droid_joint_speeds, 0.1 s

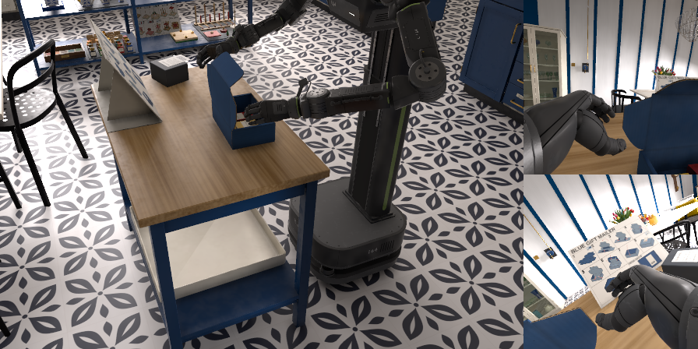R joints 2 43 -27 111 -16 -31 135, 544 -209 953, 64 67 -38, 73 -69 0, 37, tips 12 15 104, 18 65 105, 3 64 105, -11 65 102, -23 67 92. L joints 17 60 -46 106 144 6 -39, 526 199 951, 35 -73 -59, -92 -16 -36, 38, tips 12 -14 105, 18 -65 105, 3 -65 105, -11 -65 102, -23 -66 92. Torso joints 802. Base. Camera 1010 1379 1651, -32 -74 -59, -92 39 0

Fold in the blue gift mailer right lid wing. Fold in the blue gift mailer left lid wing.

[0.00, 0.01, 0.00, 0.01, 0.00, -0.01, 0.00, 0.53, 0.000, 0.000, 0.000, 0.000, 0.000, 0.000, 0.000, 0.000, 0.000, 0.000, 0.000, 0.000, 0.000, 0.000, 0.000, 0.09, -0.14, -0.10, -0.05, 0.29, 0.39, 0.30, 0.53, 0.000, 0.000, 0.000, 0.000, 0.000, 0.000, 0.000, 0.000, 0.000, 0.000, 0.000, 0.000, 0.000, 0.000, 0.000, -0.002, 0.000, 0.000, 0.00]
